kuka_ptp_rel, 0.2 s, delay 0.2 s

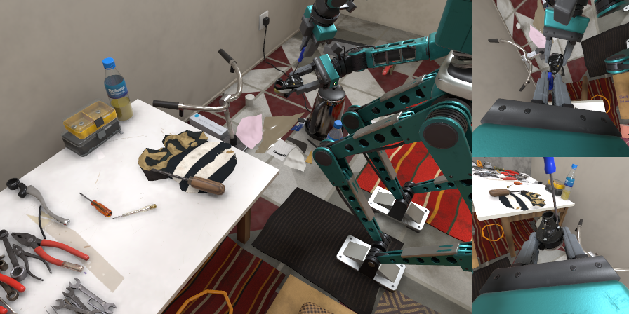R joints -4 0 -13 70 -82 36 -134, 433 -6 98, 62 75 -24, 77 -52 37, 48. L joints 108 2 -144 111 52 -33 -173, 404 15 233, 32 -19 -93, -76 53 -37, 13. Torso joints 21. Camera 15 894 771, 41 -56 -72, -81 -58 -1

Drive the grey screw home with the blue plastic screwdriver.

R: GRIP(38.5)
L: PTP_REL {A1 0.26, A2 0.17, A3 0.02, A4 0.35, A5 -0.02, A6 -0.02, A7 0.05}
L: GRIP(4.3)
